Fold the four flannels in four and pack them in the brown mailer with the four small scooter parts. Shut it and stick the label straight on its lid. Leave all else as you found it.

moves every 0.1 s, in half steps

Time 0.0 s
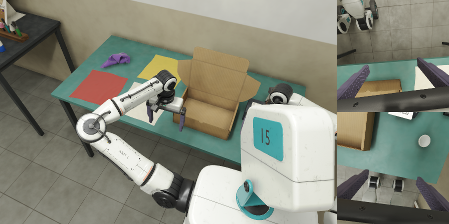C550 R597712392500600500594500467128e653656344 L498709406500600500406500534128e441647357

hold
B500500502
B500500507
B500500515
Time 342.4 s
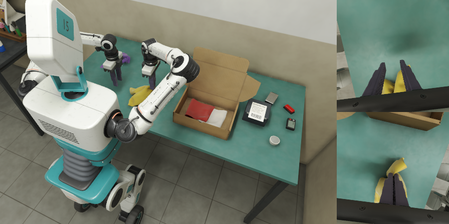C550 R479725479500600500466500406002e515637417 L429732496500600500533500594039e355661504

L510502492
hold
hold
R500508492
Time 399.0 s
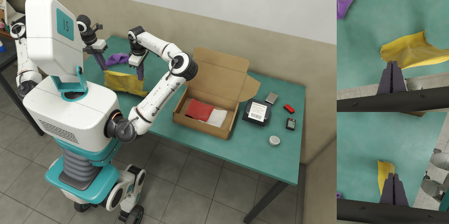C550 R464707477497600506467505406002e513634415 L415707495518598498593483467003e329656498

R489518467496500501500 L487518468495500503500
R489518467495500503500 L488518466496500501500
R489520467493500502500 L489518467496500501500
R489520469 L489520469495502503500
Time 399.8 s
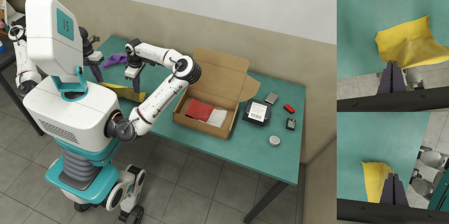C550 R459716463494600499467497406002e516635412 L410716481516598492593483467003e325658498

R489520469496500501500 L489520471495500503500
R490520471496500501500 L490520471496500501500
R494512482496500501500 L494512482496500501500
hold
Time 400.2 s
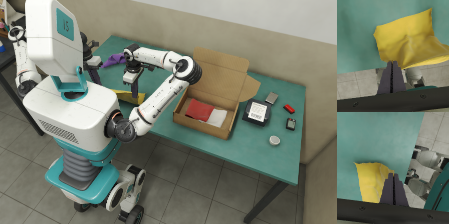C550 R457719458494600497467495406002e517635412 L408719476515598489593483468003e325660498

hold
hold
hold
R500516500 L495512486
R500532500500502500500 L490522473
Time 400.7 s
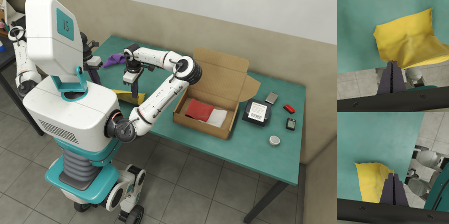C550 R457721458494600497467495406002e517636412 L407720475514598489593483468003e324660498

R498534500 L490522473
R498528500 L493518480
R500522498500502500500 L495514488
R502514500 L497510495
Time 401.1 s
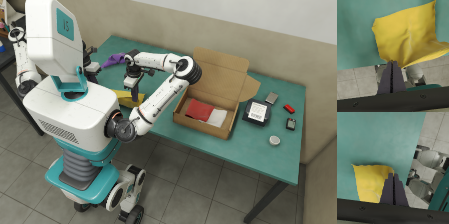C550 R457727458493600497465495406002e517638415 L406724470515598489593483468003e324661498

R502506507502502500500 L500504502502502500500
R505502515502502499500 L504502511506502501500
R510500525505504497500e493494504 L507500522506502499500
R513500530505504497500e493494504 L510500529504502499500
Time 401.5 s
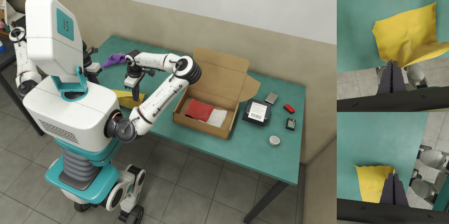C550 R458728461494600499464497407002e516638416 L407725473515599492593483467003e324661498

R512500534504504499500e494500507 L511500533504502499500
R514502536504504499500 L512500536506502501500
R514504534 L514504536505502503500e511494505
R513506532502502499500 L512510534503504503500
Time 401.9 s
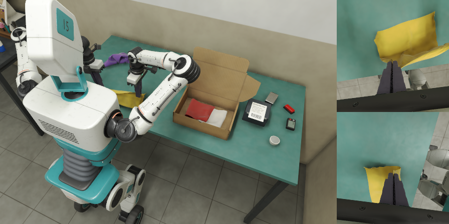C550 R461728469495600502461500408002e516639417 L410725480514599495593485465003e326661499

R512512534503504497500 L514518536501504502500
R512518534 L514524536501504502500
R513522532504502499500 L514528534503504503500
R511522529504504499500 L515530532503502503500
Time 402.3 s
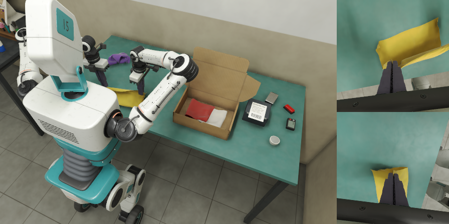C550 R463732476496600504460502409002e515641421 L413730487512599495592487462003e330664501

R510524527504504499500 L514530528501504502500
R508526527 L511534523501504502500
R509530525502504500500 L511536521503504503500
R507532522504504499500 L512538519503504503500e519508507
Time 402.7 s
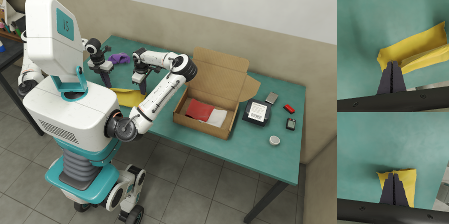C550 R465738482497600506457504410002e514644425 L415737493510599496591490460003e334667503

R507532520 L512538519501504502500
R506530518504502499500 L510536519501506502500
R505530515502504500500e495508513 L507532514501506502500
R505528514502504499500 L505528514501504502500
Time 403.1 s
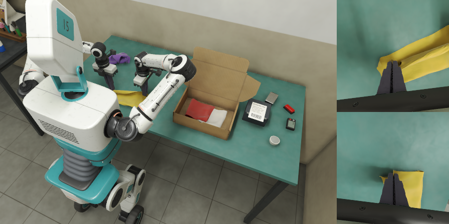C550 R467745486497600508455506411002e513647428 L418745497508600497590492456003e338670504

R503526513 L503526513502504500500
R502524511502502500500 L503522513502504500500
R501514506502502500500 L502514507
hold
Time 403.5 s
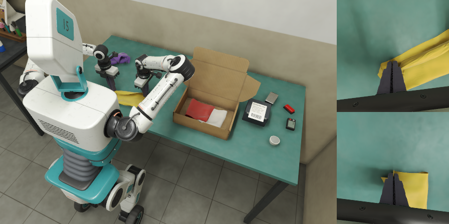C550 R467749488498600510454507412002e512649431 L418750499507600497589493454003e339672505

hold
hold
R501502502503500497510 L500506500501500502500
R503504505504500493500 L502510500503500505500
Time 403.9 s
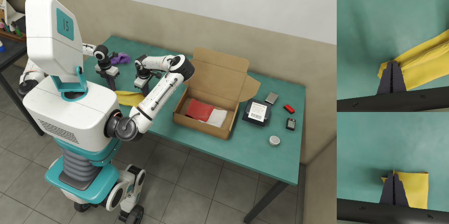C550 R467750488499599511454509412002e512648431 L418750499506600498589493454003e340672505

R503504505504502491500 L500512502502500507500
R503502505504502493513 L500510502501500506510
R502502507503500495500 L498506501501500504507
R504502511503500497516 L495504503500502502514
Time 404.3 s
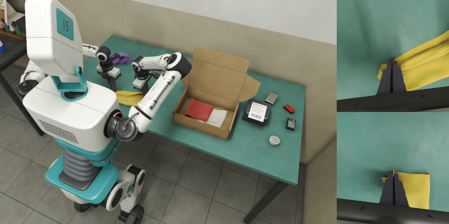C550 R468750489505599513454514412002e509647432 L418752499502600499589497454006e343672506

R505502514 L493504504500502500500
R505502515504500499519 L493504504500500500513
R504502517 L491504504
R504500517502500499503 L488504505500500500517
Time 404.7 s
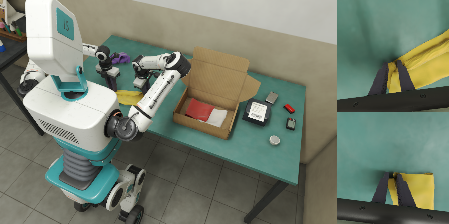C550 R469750493506599516454517413021e509647433 L417752500502600499589497454025e341672505

R504500517502500499500 L486504505
R506500518504500499503 L486504505500500500508
R505500515 L488504505
R505500514502500499503 L491504504500500500508
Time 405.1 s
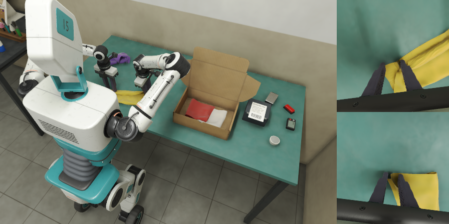C550 R470750496506598518454519413027e508648434 L415752501503600499589497454040e338673505

R504500511502500499500 L491504502
R502500509502500499500 L494504501
L496504501501500502500
R500500500 L498502501
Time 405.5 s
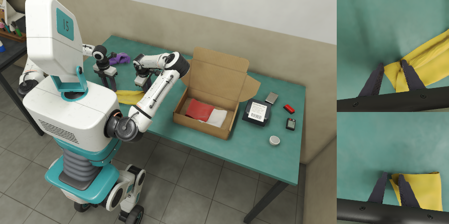C550 R470750498507598519455520413030e508648434 L414752502503600499589497454049e337673505

R499496496496500501500 L498496501
R498488493491498504504 L498490501
R494478490488496505500 L500478500e499482498
R491470486489496504506 L500464500
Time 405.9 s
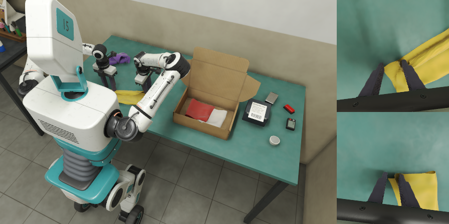C550 R470748497505599514456514412033e509649434 L413749502503600499589497454048e337671504

R490460481489496504500 L500452500
R490456481489498504500 L500450500
R495472486 L500468500
hold
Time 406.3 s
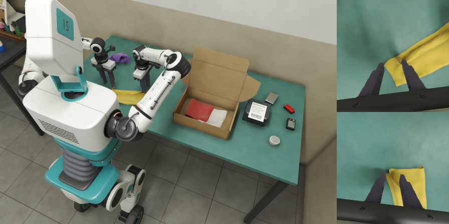C550 R468740493503600507457507410036e509646432 L413740502503600500589498454048e337667504

L500500500
hold
hold
hold
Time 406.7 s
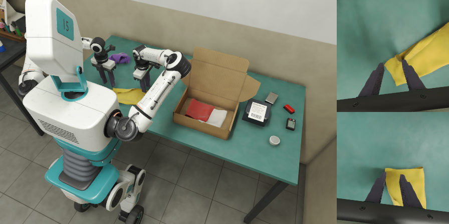C550 R468740493503600507457507410036e509646432 L413740502502600499589498454048e337667504

hold
hold
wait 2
L512504482500494500497
L525508465500486502500
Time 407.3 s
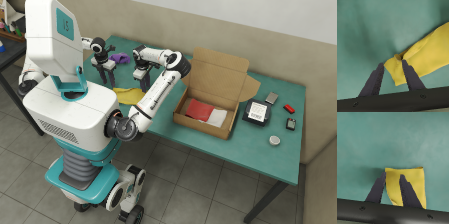C550 R468740493503600507457507410036e509646432 L414740500502600499589497455048e338667504

L528510459500484502500
L525510463500484502500e532494504
L520512470500484500494e529492501
Re496494499 L516514477502484500491
